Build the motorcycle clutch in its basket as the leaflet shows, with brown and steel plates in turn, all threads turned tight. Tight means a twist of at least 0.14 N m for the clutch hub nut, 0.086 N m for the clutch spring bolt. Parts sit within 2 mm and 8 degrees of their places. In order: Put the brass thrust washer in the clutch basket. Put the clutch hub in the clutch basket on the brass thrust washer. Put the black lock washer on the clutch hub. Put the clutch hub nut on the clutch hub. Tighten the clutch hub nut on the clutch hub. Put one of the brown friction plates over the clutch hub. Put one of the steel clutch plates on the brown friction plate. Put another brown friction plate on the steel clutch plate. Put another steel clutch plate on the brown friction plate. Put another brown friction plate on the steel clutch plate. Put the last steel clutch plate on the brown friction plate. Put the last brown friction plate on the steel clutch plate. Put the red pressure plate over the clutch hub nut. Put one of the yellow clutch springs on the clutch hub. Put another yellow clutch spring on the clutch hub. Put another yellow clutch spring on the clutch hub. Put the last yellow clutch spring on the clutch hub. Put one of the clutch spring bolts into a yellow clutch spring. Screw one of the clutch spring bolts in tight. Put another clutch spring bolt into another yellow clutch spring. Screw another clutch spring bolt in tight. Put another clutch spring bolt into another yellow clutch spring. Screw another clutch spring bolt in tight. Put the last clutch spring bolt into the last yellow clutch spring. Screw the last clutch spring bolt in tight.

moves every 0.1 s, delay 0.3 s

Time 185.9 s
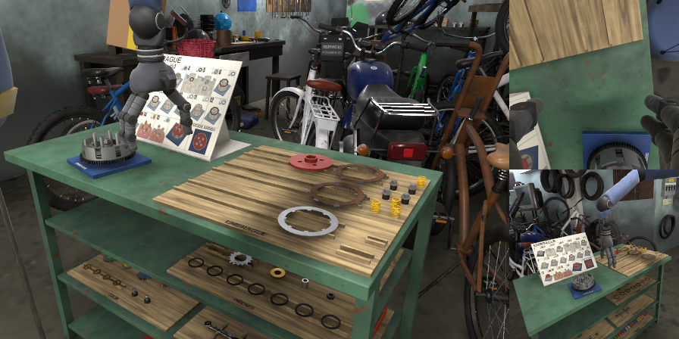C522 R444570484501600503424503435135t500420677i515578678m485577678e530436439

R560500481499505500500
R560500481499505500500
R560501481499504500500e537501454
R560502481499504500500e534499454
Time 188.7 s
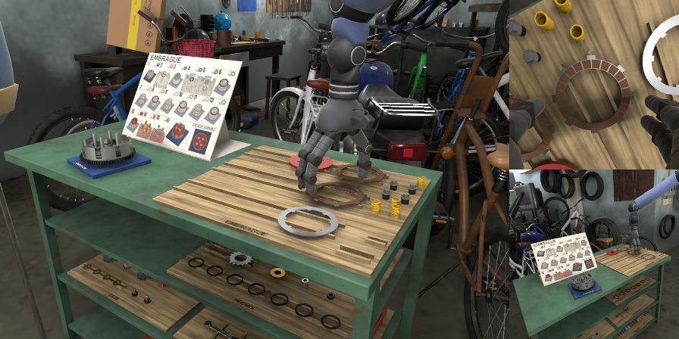C522 R544585454499600499412499453134t500421677i515578678m485577678e582444369

R499510501
R499506499
hold
hold
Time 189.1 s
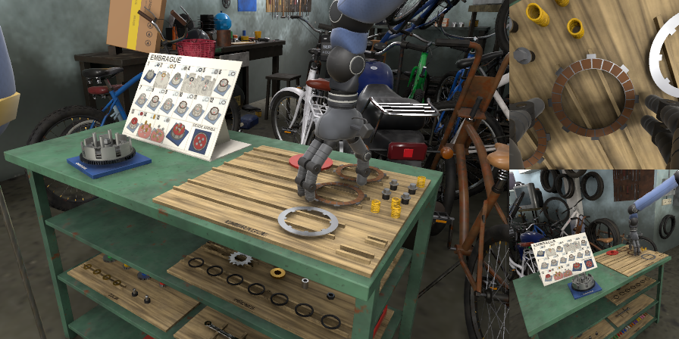C522 R544590454499600499412498453134t500421677i515578678m485577678e582447370

hold
Rt500502500i500495500
Rt500504501i500494501
Ri500494501
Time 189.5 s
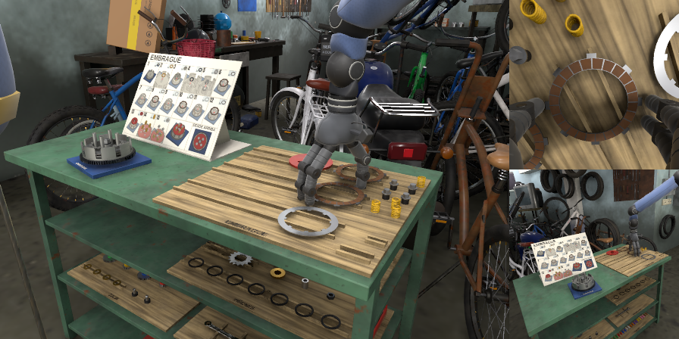C522 R544592454499600499412499453134t500421677i515578678m485577678e582448370

Rt500505501i500494501
Ri500494501
Ri500494501
hold
hold
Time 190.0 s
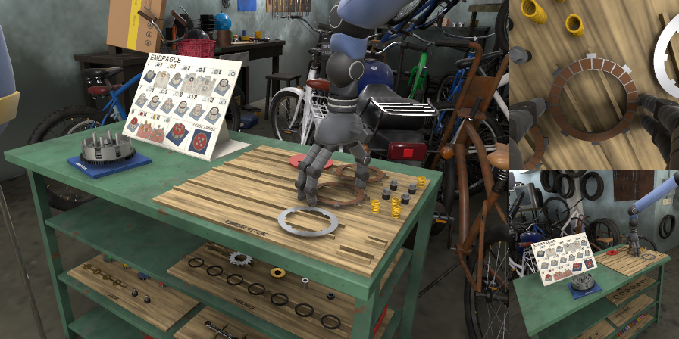C522 R544592454499600499412499453129t500424677i515573679m485577678e582448370

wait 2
R499498499
R499493499
R499488499
R499480500
R498476500
R498477500
R498482499
